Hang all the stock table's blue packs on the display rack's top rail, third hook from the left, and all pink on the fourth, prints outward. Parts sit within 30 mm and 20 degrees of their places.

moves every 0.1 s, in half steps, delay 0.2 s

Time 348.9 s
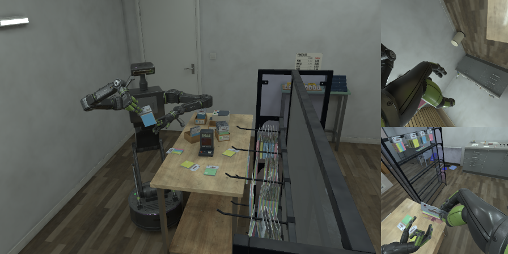C524 R408654689563578503496508400000t515539624i523550626m506551625r490542556l478542551e314655729 L440693688487500401590459488062t515492624i524416626m506415625r490460566l479460559e520682787

R451446588505482512500e478472525 Lt500491500i500512500m500512500
R453450590503480511500e481476524 Lt500490500i500511500m500512500
R452456592503478511500e481480524 Lt500490500i500506500m500505500
R452462592503478511500e483482522 Lt500494500i500502500
R453466588501480511500e483482522 Lt501497499i499504499m500503499r500500499
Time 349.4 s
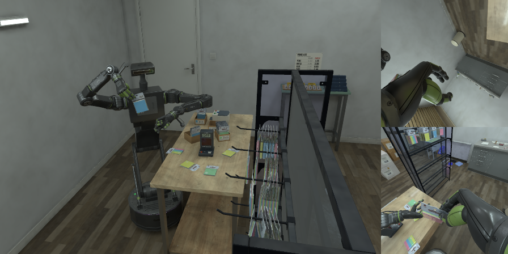C524 R395641713554583516512511401000t515539624i523550626m506551625r490542556l478542551e307648736 L440693688487500401590459488028t515477625i524434626m506434625r490460566l479460559e520682787

R459472577501480511500 Lt500497500i500501500m500502500r500501500
R466480561500484508500 Lt500496499i499502499m500502499r500500499
R477486543500490506500 L499498502500498500500t501492498i500503499m500503499r500500498l500500498
R489492524501494504500 L503494503505496504500t500499500i500501500m500501500r500499500l500501500
Rt500511496m500496498r500501500 L509488505514492510500t500497499i500502500m500502500r500500499
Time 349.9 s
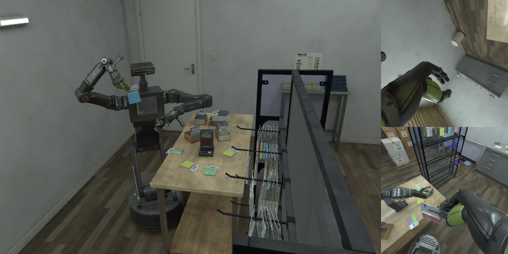C524 R383634733543587524526513404000t515539624i523550626m506551625r490542556l478542551e303644741 L440693688487500401590459488018t515470624i523437625m506436625r490460566l479460559e520682787

L517480505520486516500t499504501i500497501m500498501r500500502
L520476504527482520500i500498501m500499501l500500501
R499498504 L524470505533478524500t500503501
L525468507534476527500
L523466513536474527500
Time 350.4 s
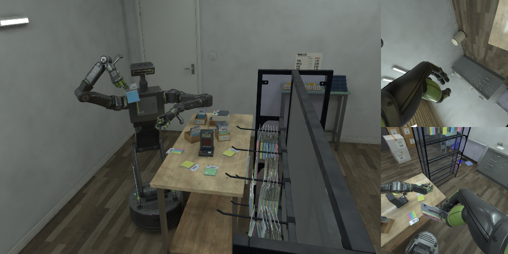C524 R383633735541587525528514405000t515539624i523550626m506551625r490543556l478542551e303644741 L444690689497517401596473492018t515470624i524436626m506436625r490460566l479461559e520679787

L520466516533472529500
L519464520533472528500e500468506
L519464522533474528500
L516462525533472530500
L515460527531470530500
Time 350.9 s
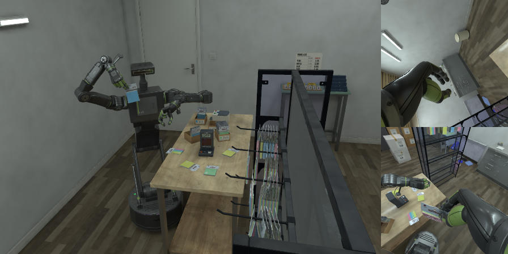C524 R382633735542587525528514405000t515539624i523550626m506551625r490543556l478542551e303644741 L451682693511549413599499512019t515470624i524436626m506436626r490460566l479461560e520672789

L514458531531470530500
L511460532530472532500
L508460536530470532500
L508458538529470529500
L505456541529470529500
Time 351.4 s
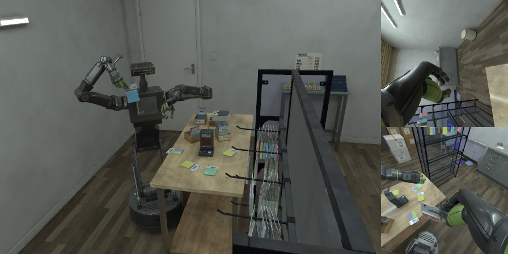C524 R382633735542587525528514405000t515539624i523550626m506551625r490543556l478542551e303644741 L455673701513575435589520540019t515470624i524436626m506436626r490460566l479461560e520665791

L504458543529468529500
L504456545528468531500e497464518
L503454547526468531500e498466520
L502454549527466529500
L502456551527466529500
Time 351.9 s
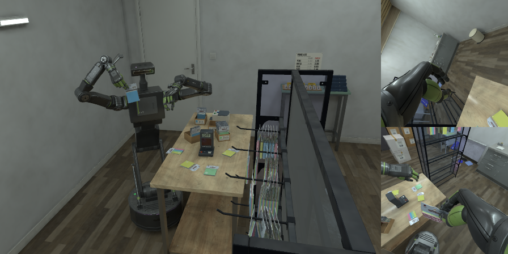C524 R382633735542587525528514405000t515539624i523550626m506551625r490543556l478542551e303644741 L456663713503592461566527570019t515470624i524436626m506436626r490460566l479461560e520657796

L499456552527466529500
L498454556525466528500
L500454558525464528500
L500456558525464528500
L499456560525464528500
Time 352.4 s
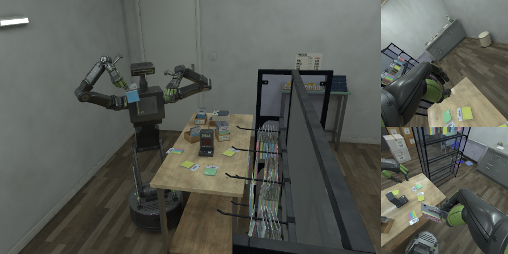C524 R382633735542587525528514405000t515539624i523550626m506551625r490543556l478542551e303644741 L455651728486597483533521592019t515470624i524436626m506436626r490460566l479461560e519650801

L500456563526462526500
L500458563524460524500e493470531
L500460565522462523500
L502462563520464523500
L502466557519466520500
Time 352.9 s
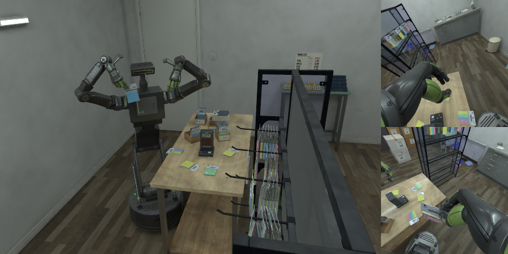C524 R382633735542587525528514405000t515539624i523550626m506551625r490543556l478542551e304644741 L455640745465593496495503600019t515470624i524436626m506436626r490460566l479461560e518644808

L502476542514474515500
L502484530510482509500
L499490516507492504500
L498496508504498501500
L497498503500500500500
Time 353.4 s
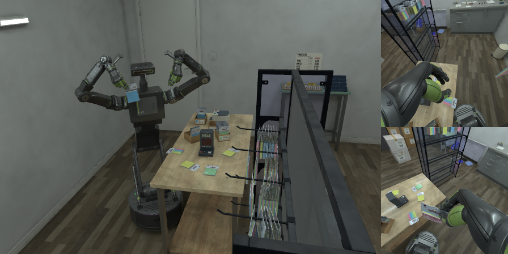C524 R382633735542587525528514405000t515539624i523550626m506551625r490543556l478542551e304644741 L455634756452588498472487595019t515470624i524436626m506436626r490460566l479461560e517641813

L499498502
hold
hold
B501497504
B502491513
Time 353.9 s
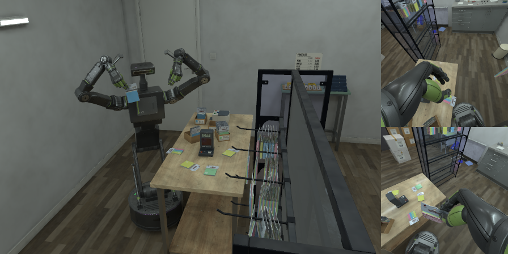C524 R382633735541587525528514405000t515539624i523550626m506551625r490543556l478542551e304644741 L455633756452588498472486595019t515470624i524436626m506436626r490460566l479461560e517641813

B503484524
B505476533
B507469543
B509463552
B511458561
